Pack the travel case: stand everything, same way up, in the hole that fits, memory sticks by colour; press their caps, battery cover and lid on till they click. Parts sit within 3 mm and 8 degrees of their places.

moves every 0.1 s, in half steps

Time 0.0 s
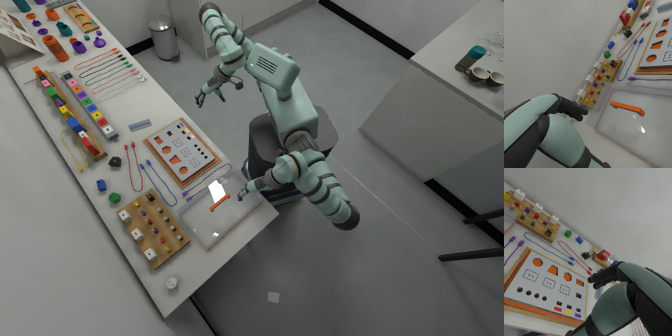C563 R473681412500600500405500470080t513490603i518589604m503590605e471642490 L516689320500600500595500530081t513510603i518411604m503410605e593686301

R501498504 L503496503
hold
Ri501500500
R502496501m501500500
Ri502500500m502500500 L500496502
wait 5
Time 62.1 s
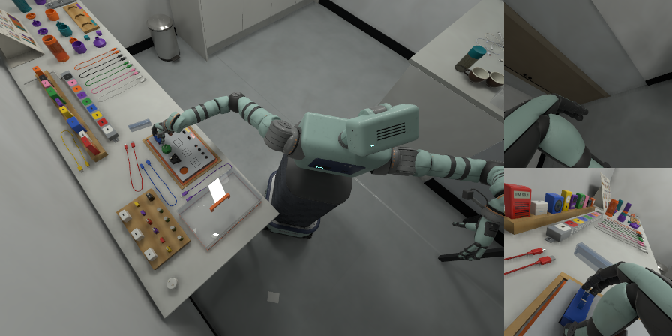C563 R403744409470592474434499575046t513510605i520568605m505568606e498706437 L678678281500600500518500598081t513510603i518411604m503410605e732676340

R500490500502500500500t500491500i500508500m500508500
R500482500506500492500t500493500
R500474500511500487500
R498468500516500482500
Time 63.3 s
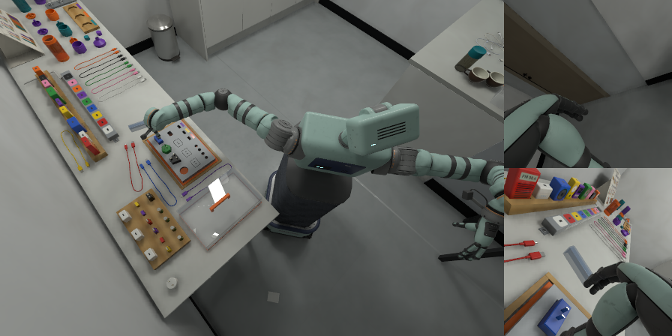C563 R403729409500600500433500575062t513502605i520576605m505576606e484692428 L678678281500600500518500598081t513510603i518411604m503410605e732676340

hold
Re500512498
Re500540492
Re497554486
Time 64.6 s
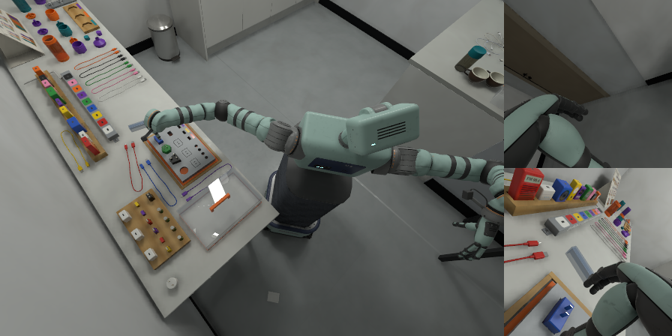C563 R403729405500600500433500574063t513501605i520577605m505577606e483705423 L678678281500600500518500598081t513510603i518411604m503410605e732676340

R517496432500490500500i500501500
R523496413500488500500
R527494395500486500500
R530494384500482500500
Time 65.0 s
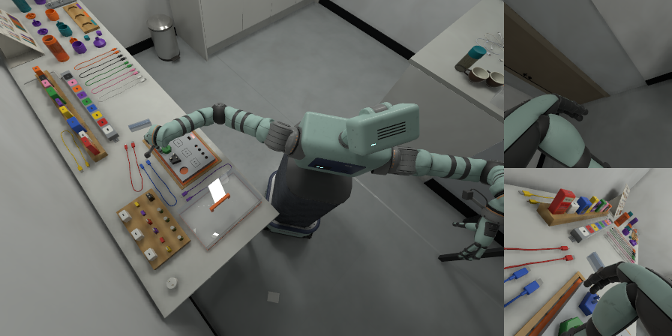C563 R408729384499600501425499567064t513501605i520577605m505577606e480705419 L678678281500600500518500598081t513510603i518411604m503410605e732676340

R533494379500482500500
R533494377498482499500
R532494375498482499500
R532494375498482499500e467472438
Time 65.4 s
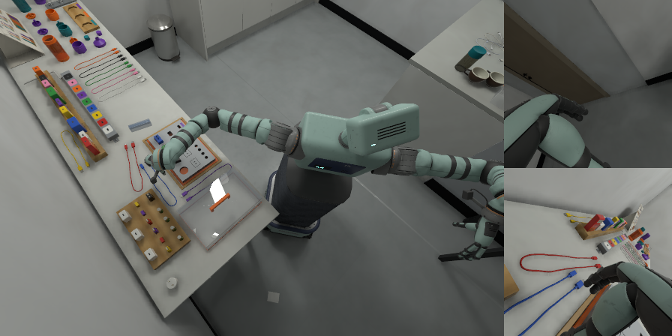C563 R415729357499600501417499556064t513501605i520577605m505577606e473699409 L678678281500600500518500598081t513510603i518411604m503410605e732676340

R530496376498482499500e469472431
R530496376498482499500e470460423
R532496375498482499500e475456420 Le499504496
R534498375498480499500e479456412 Le499502496
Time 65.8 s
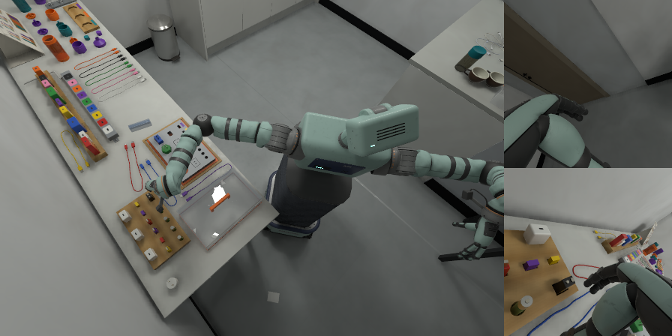C563 R422729329500600501410499544064t513501605i520577605m505577606e467691392 L678678281500600500518500598081t513510603i518411604m503410605e732676340

R532494375498480500500e486458407 Le500498498
R529496380498482500500e492490403 Le500500500
R529496380498484499500e498536396
R530498376498482499500
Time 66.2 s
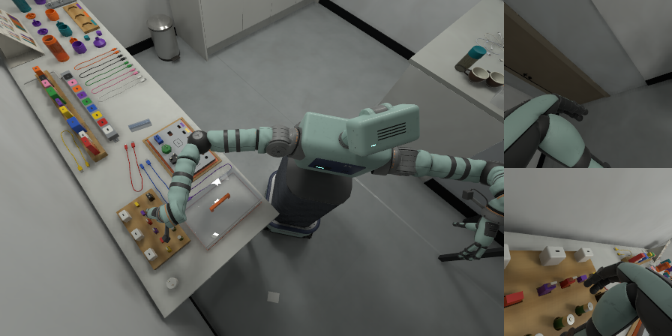C563 R428729303500600502405500532064t513501605i520577605m505577606e464690371 L678678281500600500518500598081t513510603i518411604m503410605e732676340

R531500371496480501500
R534502373496480501500
R534502375498480500500
R534506375498482500500
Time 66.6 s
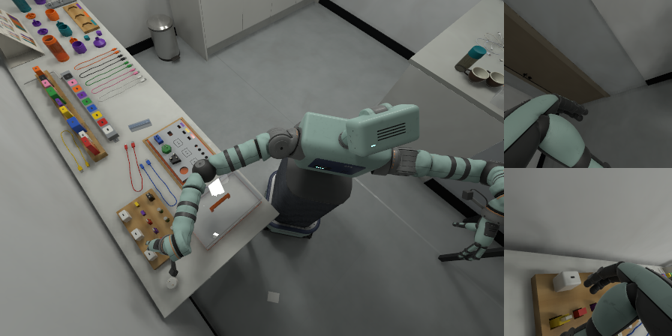C563 R434730275500600501402500518064t513501605i520577605m505577606e470700346 L678678281500600500518500598081t513510603i518411604m503410605e732676340

R534512375498482500500
R532518384498482500500
R524524410499484502500
R516528439499490502500
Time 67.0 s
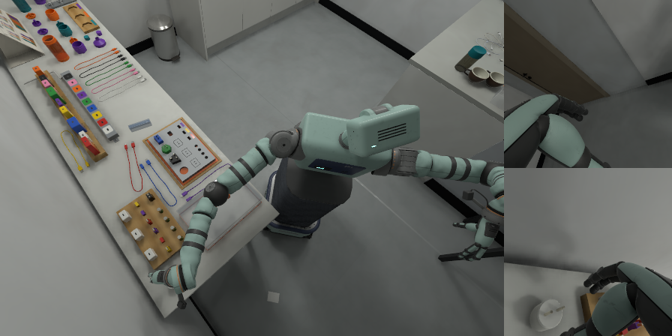C563 R440736252500600502400500507064t513501605i520577605m505577606e482700324 L678678281500600500518500598081t513510603i518411604m503410605e732676340

R510518471
R503506493498498500500
R500500502498498500500
hold
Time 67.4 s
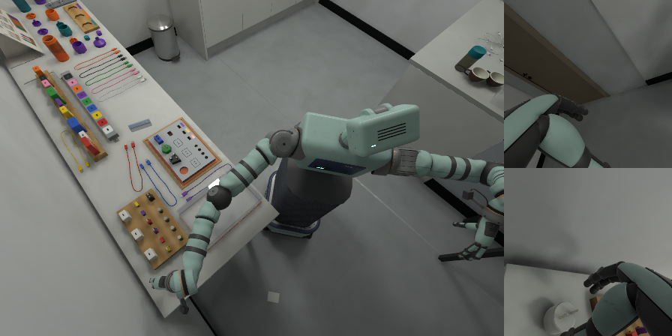C563 R441737249500600501400500505064t513501605i520577605m505577606e486700320 L678678281500600500518500598081t513510603i518411604m503410605e732676340

hold
R503510503t500502500i500497500m500497500
R505522503t500505500i500495500m500495500
R505532503498500499500i500495500
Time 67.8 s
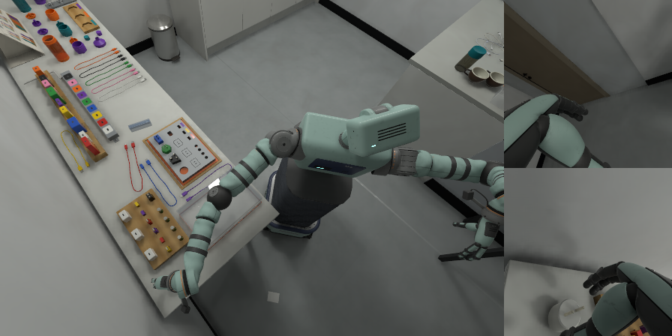C563 R441741249500600500400500505058t513503605i520574605m505574606e486701321 L678678281500600500518500598081t513510603i518411604m503410605e732676340

R503538503t500505500i500495500m500495500
R501532504t500504500i500495500m500495500
R501522504t500504500i500495500m500495500
Rt500504500i500495500m500495500
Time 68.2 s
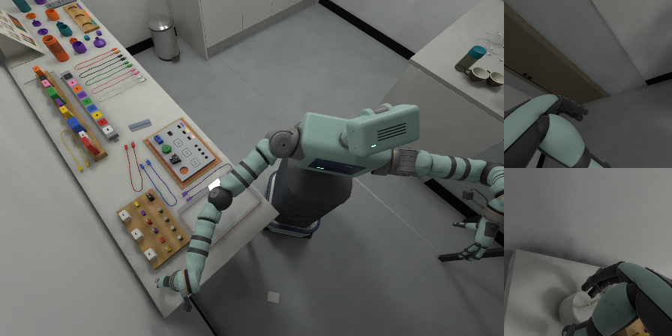C563 R441748249500600500400500505047t513508605i520568605m505568606e486704321 L678678281500600500518500598081t513510603i518411604m503410605e732676340

R500500502t500504500i500495500m500494500
Rt500504500i500495500m500494500
Rt500504500i500495500m500494500
Rt500504500i500495500m500494500
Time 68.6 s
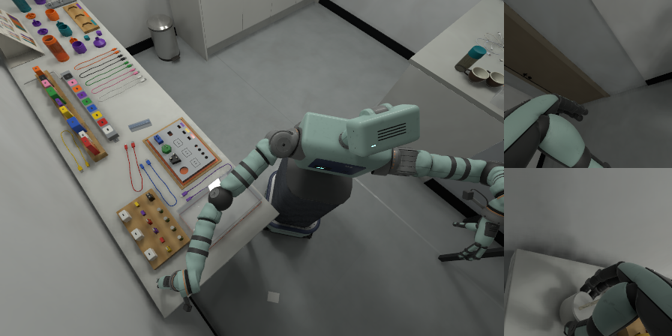C563 R441748249500600500400500505036t513513605i520562605m505561606e486704321 L678678281500600500518500598081t513510603i518411604m503410605e732676340

Rt500504500i500495500m500494500
Rt499500500i500495500m500499499
Ri500495500
Rt500504500i500499500m500497499
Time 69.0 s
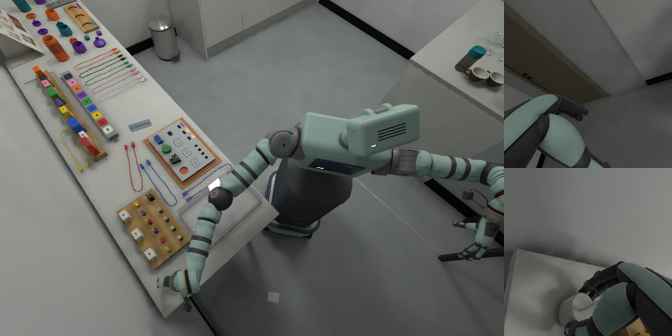C563 R441748249500600500400500505034t512512605i520558606m505560605e486704321 L678678281500600500518500598081t513510603i518411604m503410605e732676340

Rt501511499i499497499m500494499
Rt502512498m500494499
Rt502513498i499496499m500494498
R500480510500498500500t501518496i499493498m500491497
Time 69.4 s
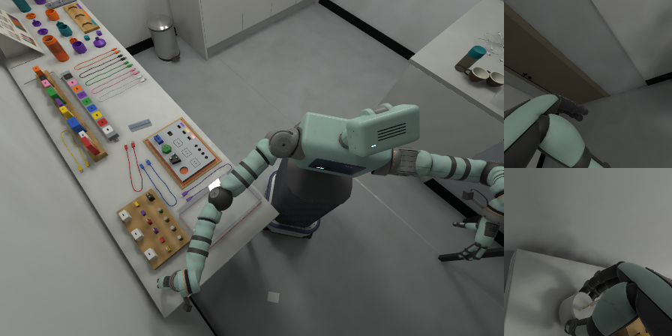C563 R441748249500600500400500505032t513514605i520558605m505558605e486704321 L678678281500600500518500598081t513510603i518411604m503410605e732676340

R501450520500496500500t501521495i499490497m500489496
R499432548500490500500
R496432587500480500500t501523494i499489497m499487495e429492601
R493438617500474500500t502526493i498488497m499486495e422480633
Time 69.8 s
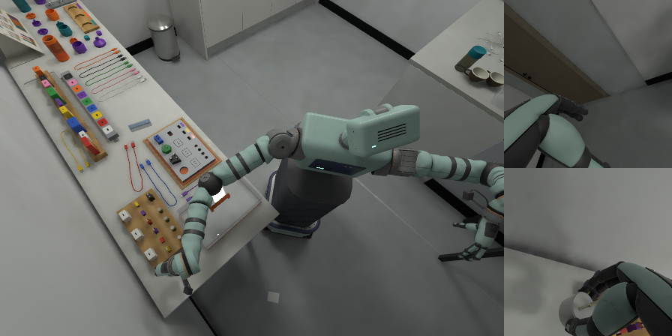C563 R441735263499600499400499494030t513515604i520558605m505558605e476703335 L678678281500600500518500598081t513510603i518411604m503410605e732676340

R493450629501472498500t502527492m499486494e433464645
R494462623501472498500i498487496
R496472606502476500500
R496474597502478500500e485412612
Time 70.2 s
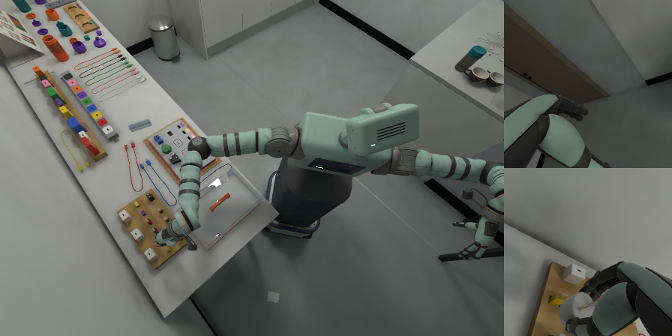C563 R440728288499600499403499475030t513515604i520558605m504558605e465692366 L678678281500600500518500598081t513510603i518411604m503410605e732676340

R498480589501480498500e497430601 Le499500496
R502482580501480498500e504494587 Le499500496
R498484581501480498500e508546585
R493486594502480500500e516570587
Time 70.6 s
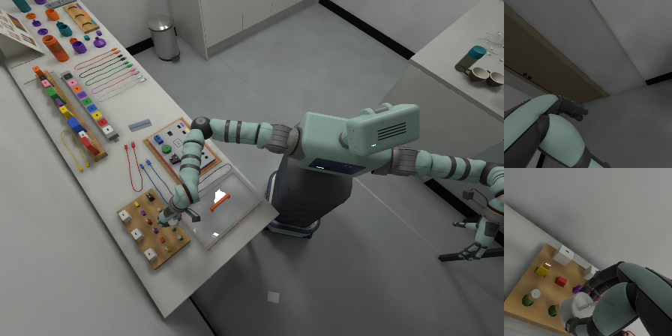C563 R440724305500600499408500460030t513515604i520558605m504558605e465689387 L678678281500600500518500598081t513510603i518411604m503410605e732677340

R492486615502476500500
R492486631502472500500
R491488638502470501500
R493494635502470501500e564568588
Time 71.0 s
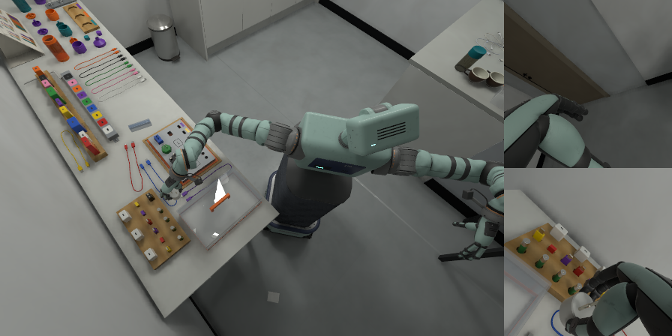C563 R438722333500600500419499441030t513515604i520558605m504558605e475707410 L678678281500600500518500598081t513510603i518411604m503410605e732676340

R494504633502470500500t501527492e569562576
R494516631502470500500e573556567
R493530629502472500500e574554552
R495546610502478500500
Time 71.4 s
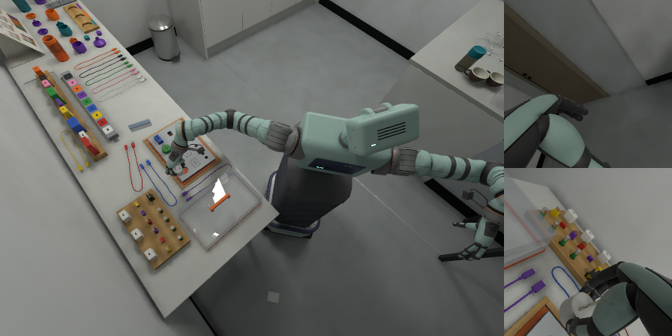C563 R437727360499600500434500425030t513515604i520558605m504558605e491720424 L678678281500600500518500598081t513510603i518411604m503410605e732676339

R496556571502486500500
R497550538502492500500
R499526515
hold
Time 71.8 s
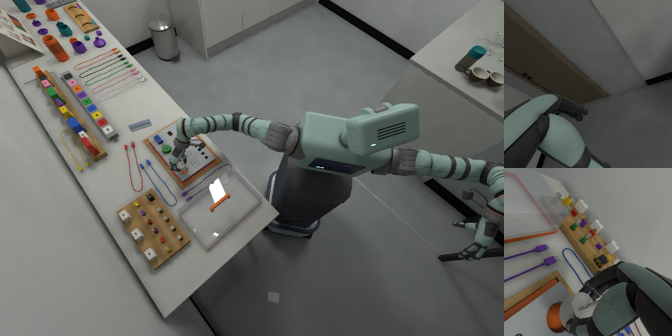C563 R437736367500600501438500421030t513515604i520558605m504558605e499728426 L678678281500600500518500598081t513510603i518411604m503410605e732676339

hold
hold
hold
R502506501
R504518501
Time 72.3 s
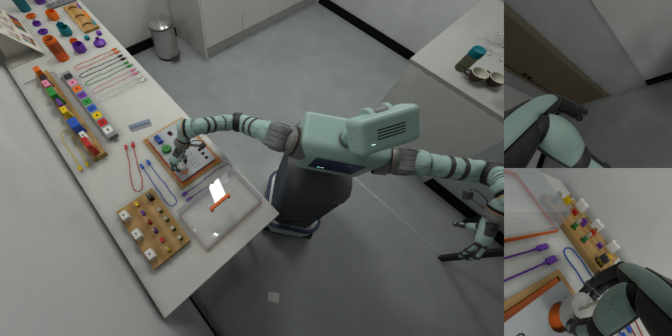C563 R437737367500600501438500422030t513515604i520558605m504558605e500728426 L678678281500600500518500598081t513510603i518411604m503410605e732676339

R504522501t500527492e510520489
R502520501e510520489
R500518502e506514490
R500514502e506512492
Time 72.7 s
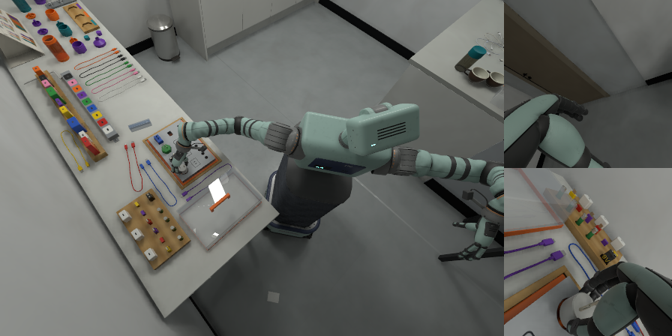C563 R437742367500600501438500421030t512515604i520557605m504558605e502732424 L678678281500600500518500598081t513510603i518411604m503410605e732676339

R500514502
R500516502
R499512502502500500500
hold
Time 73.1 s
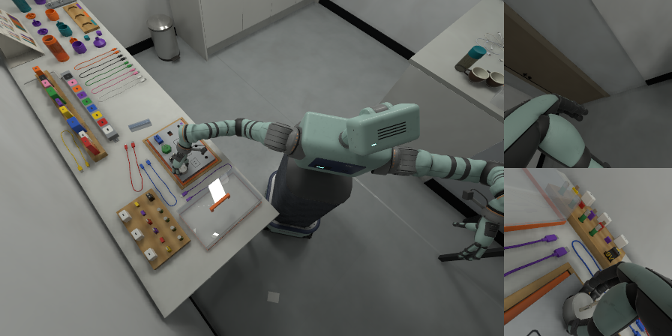C563 R437745367500600501438501421030t511515604i520557605m504558605e503734423 L678678281500600500518500598081t513510603i518411604m503410605e732676340

R500498502
hold
Rt502521495i499491497m500489496
Rt501507499i500497499m500496499
R500496502t500499500i500501500m500501500
R503494503t500499500i500501500m500501500
R503494505t500499500i500502500m500502500
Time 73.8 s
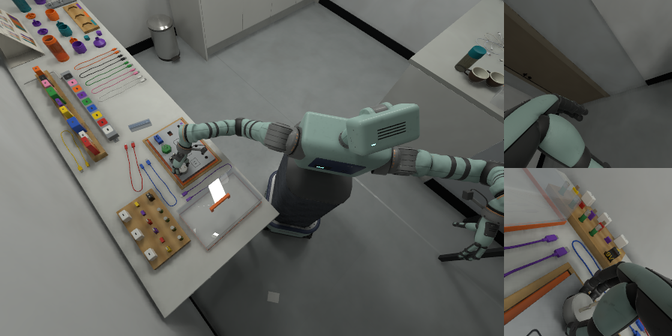C563 R438744367500600502438501422034t511512604i520559605m504560605e503734423 L678678281500600500518500598081t513510603i518411604m503410605e732676340

Rt500499500i500502500m500502500
R503494505t500496500i500506500m500506500
Rt501492500i500512500m500512500
R500488502t501494500m501511500
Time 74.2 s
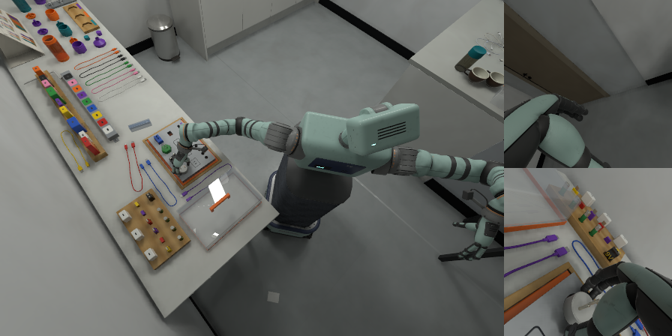C563 R438744368500600502438501422048t512508604i520568605m504568605e504733424 L678678281500600500518500598081t513510603i518411604m503410605e732676340

R500468502m501507500
R500446502i500503500
R500434502e473456517
R500434502e474458512
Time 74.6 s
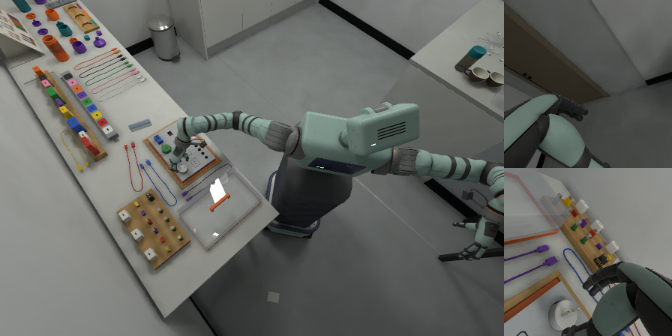C563 R438732368500600502438501422054t512505604i520572605m505573605e499726427 L678678281500600500518500598081t513510603i518411604m503410605e732676340

R500458502
R500484502
hold
hold
Re499490506
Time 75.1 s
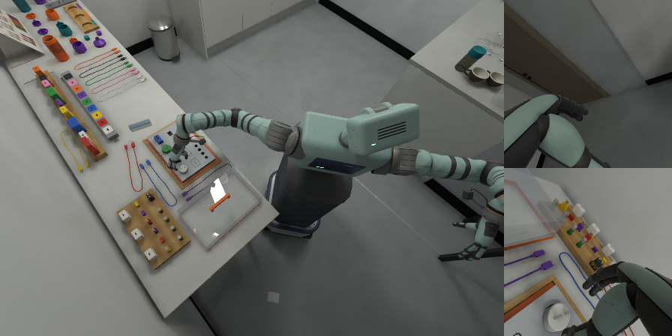C563 R438729368500600502438501422054t512505604i520572605m505573605e497723428 L678678281500600500518500598081t513510603i518411604m503410605e732676340

Re503476520
Re504466526
hold
hold
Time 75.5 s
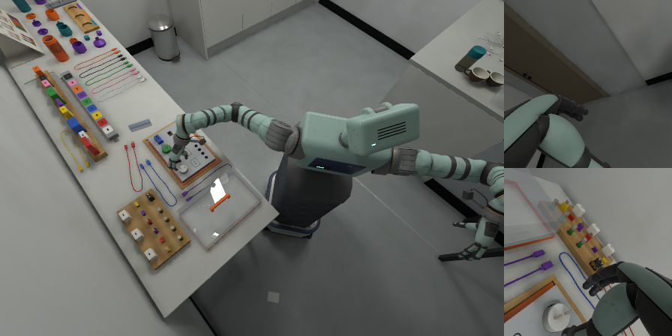C563 R438729368500600502438501422054t512505604i520572605m505573605e498717432 L678678281500600500518500598081t513510603i518411604m503410605e732676340

hold
R500498498
R495496479498502500500
R491494455498504500500
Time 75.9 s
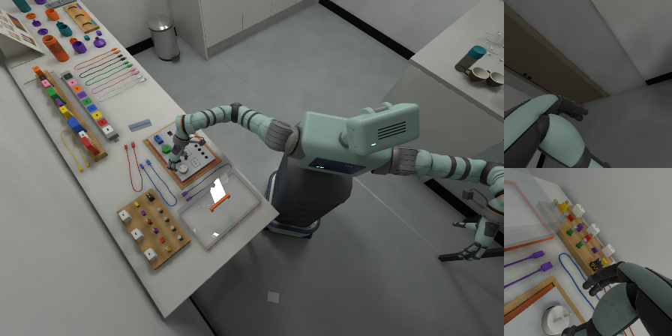C563 R438729366500600501438501422054t512505604i520572605m505573605e497717431 L678678281500600500518500598081t513510603i518411604m503410605e732676340

R485494429500504500500
R481496410500504500500
R477494392498506500500
R476494380498508500500e432480419
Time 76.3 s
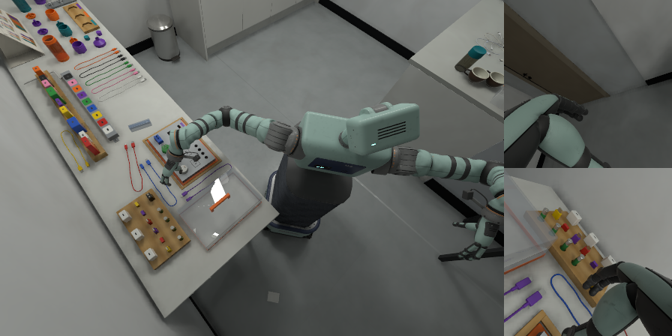C563 R433729347500600501435501424054t512505604i520572605m505573605e484713421 L678678281500600500518500598081t513510603i518411604m503410605e732676340

R476494372498508500500e432476405
R474494371498506500500e440470403
R474494373498506500500e450468401
R477496374498508500500
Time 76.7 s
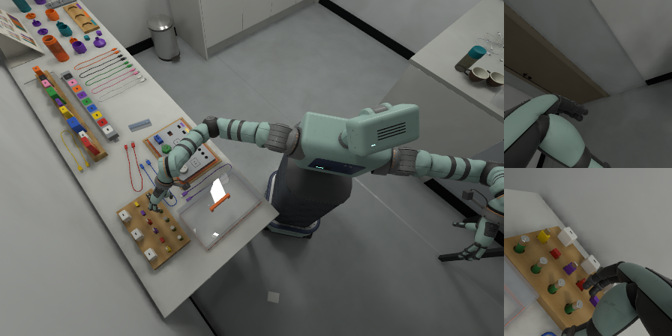C563 R427729318501600501431502428054t512505604i520572605m505573605e471706399 L678678281500600500518500598081t513510603i518411604m503410605e732676339

R476496372497508503500
R474500373497506503500e479474384
R473504375496506501500e490492371
R474506381496508501500e505512365
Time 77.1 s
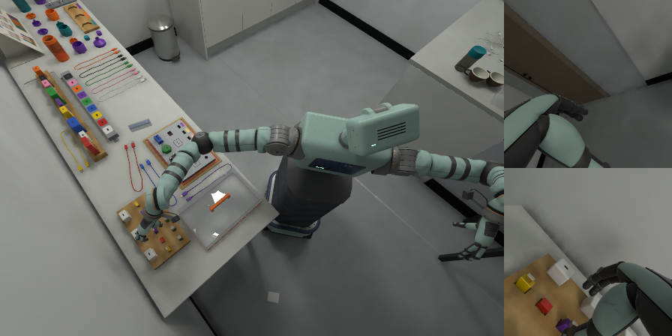C563 R421730290501600501427502432054t512505604i520572605m505573605e465700373 L678678281500600500518500598081t513510603i518411604m503410605e732676340

R481514404e515522388
R490520432497502503500
R498514466
hold
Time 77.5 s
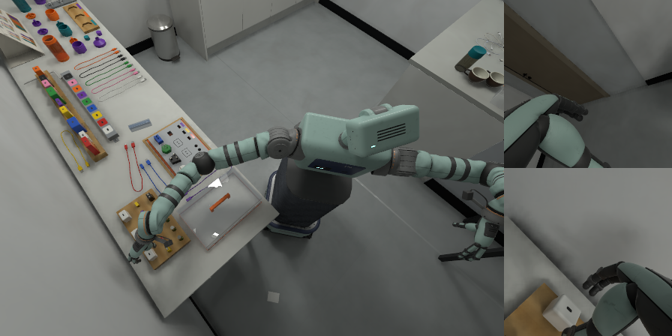C563 R418734275501600500425500434054t512505604i520572605m505573605e468703356 L678678281500600500518500598081t513510603i518411604m503410605e732677340

R502498501
R500498502500500500500
hold
hold
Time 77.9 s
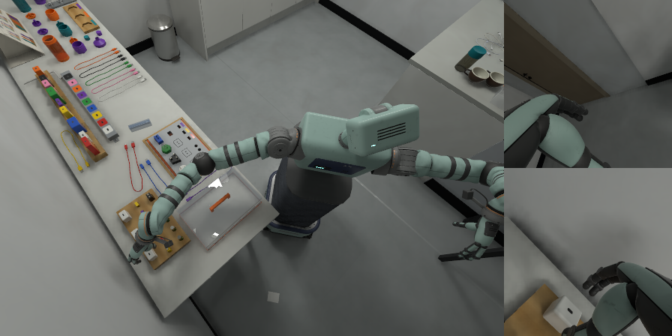C563 R418734275500600500425500434054t512505604i520572605m505573605e468703355 L678678281500600500518500598081t513510603i518411604m503410605e732677340

R506506501t500503500i500497500m500497500
R509516502t500506500i500494500m500495500
R506524501m500495500
R502528501500498500500t500505500i500495500m500495500
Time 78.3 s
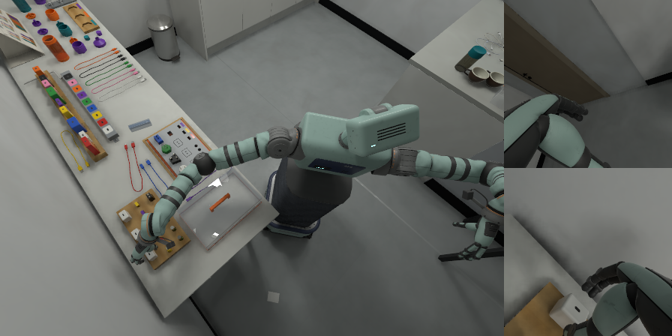C563 R419737274500600500425500434046t512510604i520568605m505569605e468705356 L678678281500600500518500598081t513510603i518411604m503410605e732677340

R500524502t500504500i500495500m500495500
R500516502t500504500i500495500m500495500
Rt500504500i500496500m500495500
Rt500504500i500495500m500495500
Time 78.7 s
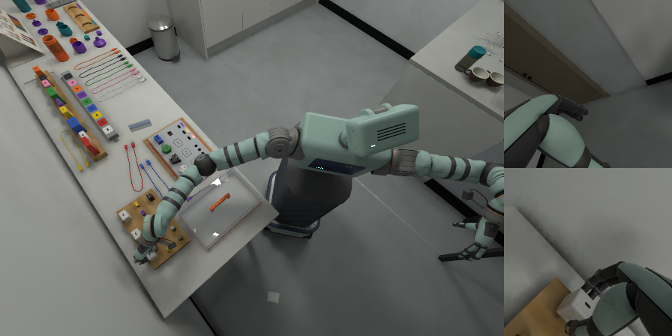C563 R419742274500600500425500433036t512514604i520562605m505563605e469707356 L678678281500600500518500598081t513510603i518411604m503410605e732677340

Rt500504500i500496500m500495500
Rt500504500i500496500m500495500
Rt500504500i500496500m500495500
Rt500504500i500496500m500495500
